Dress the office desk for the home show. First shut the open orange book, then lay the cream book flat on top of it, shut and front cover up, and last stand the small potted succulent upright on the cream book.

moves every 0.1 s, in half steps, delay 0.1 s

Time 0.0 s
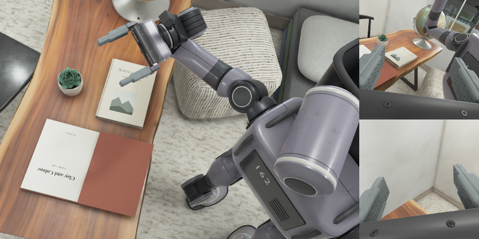C566 R492712368415508448447475581094e534773427 L561742274464507593592484536094e625793211

hold
R500496500 L500496500
R500484500e500484500 L500484500e500484500
R500468500e500468500 L500466500e500466500
R500454500e501454503 L500454500e498454499
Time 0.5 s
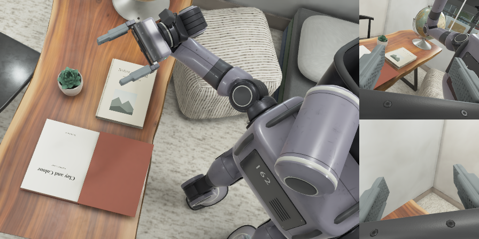C566 R492708369415508448448475581094e534769427 L561738274464507593592484536094e625789211

R500448500e503446508 L500450500e496452499
R500450500e502448505 L500452500e496454499
R500458500e500458500 L500458500e500460500
R500462500e499462497 L500462500e502460501
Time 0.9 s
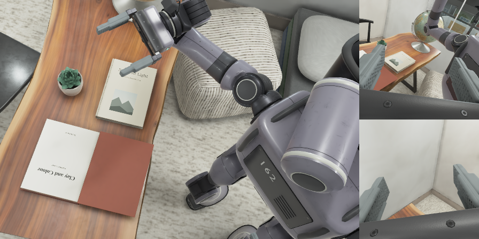C566 R492698368415508448447475581094e535758428 L561727274464507593592484536094e625779211

R500460500e499462497 L500460500e502460501
R500458500e500458500 L500458500e500458500
R500464500e499466497 L500464500e502462501
R500476500e495482490 L500476500e506472502
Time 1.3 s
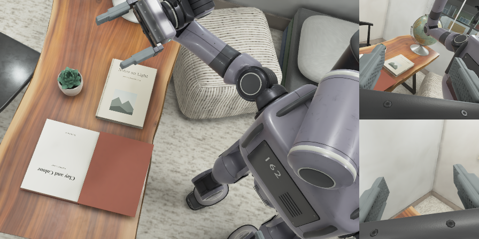C566 R492689369415508448448475581094e535750428 L561719274464507593592484536094e625771211

hold
hold
hold
hold
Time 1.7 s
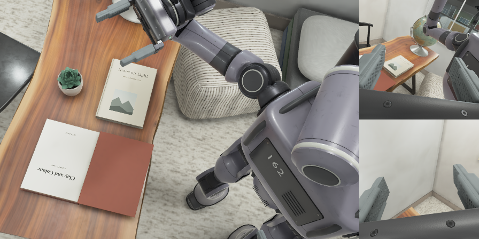C566 R492688368415508448447475581094e534750427 L561718274464507593592484536094e625769211

hold
R501500498
R499506491501496498500
R497516475501490498500
R493528457500484496500e498518493
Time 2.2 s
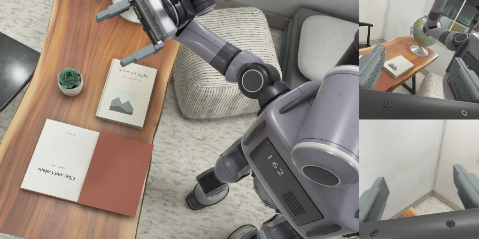C566 R492689367416508446446475580094e533751426 L561718274464507593592484536094e625769211

R494542438500476494500e502522494
R498554422497468490500e504530491
R505566410494462487500e503540486
R513576402489458483500e507548483
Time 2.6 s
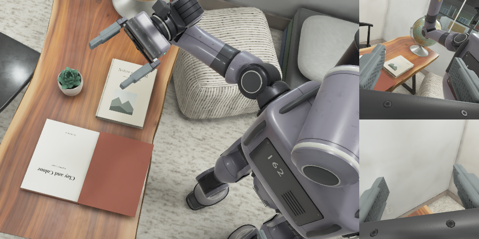C566 R491699353429512430430480568094e534757424 L561718274464507593592484536094e625769211

R522584399483454478500e513556484
R532588401476452473500e521562485
R540588408470454467500e529566486
R545584419461460461500e540570486
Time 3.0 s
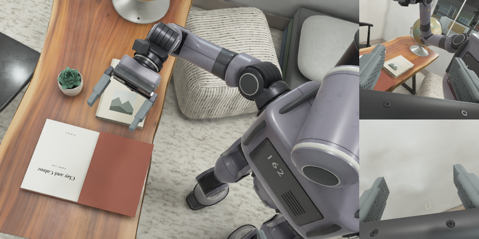C566 R496717331459510409409503541094e538770421 L561718274464507593592484536094e625769211

R546578432455466455500e552572488
R539574451449476448500e563570492
R526574467447486443500e575566495
R512578485447498437500e584560499
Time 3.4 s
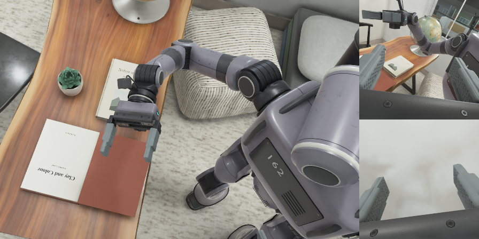C566 R505734318480487403412546512094e552786419 L561718274464507593592484536094e625769211

R497586501450512431500e594552500
R487602516456522427500e600542503
R485620528463530425500e604532504
R487638540470536424500e605520507
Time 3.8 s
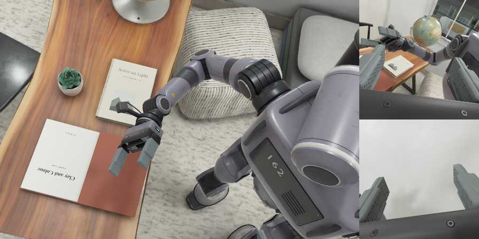C566 R504754319457469415448585495094e574795419 L561718274464507593592484536094e625769211

R496650548478540425500e602508508
R511658554488540427500e598498506
R528662554496540428500e592490506
R545656554501538432500e584484505
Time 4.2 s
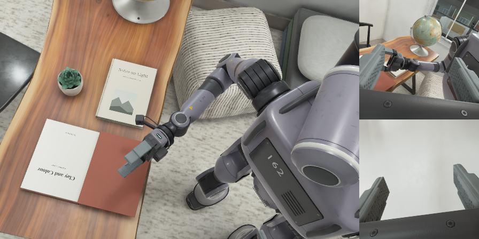C566 R505787330423492437499599490094e596796419 L561718274464507593592484536094e625769211

R558642555505534438500e576480504
R567626550507528445500e566480502
R567604543507524454500
R562582535508520462500
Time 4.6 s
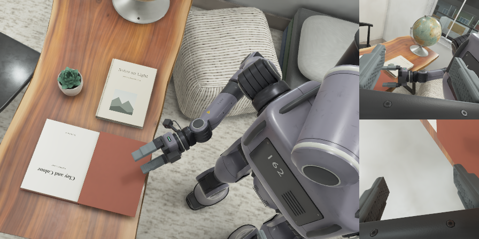C566 R518817341415531457540591488094e611792420 L561718274464507593592484536094e625769211

R550560526507514471500
R536540518504508478500
R518520509502504490500
R506506502501502496500
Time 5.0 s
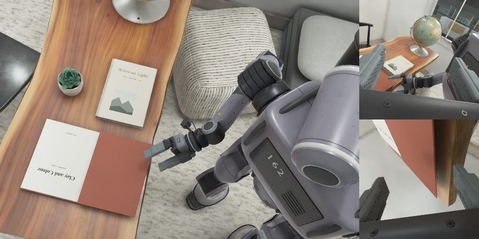C566 R528828346420549467556582487094e616789420 L561718274464507593592484536094e625769211

hold
hold
hold
R490502503
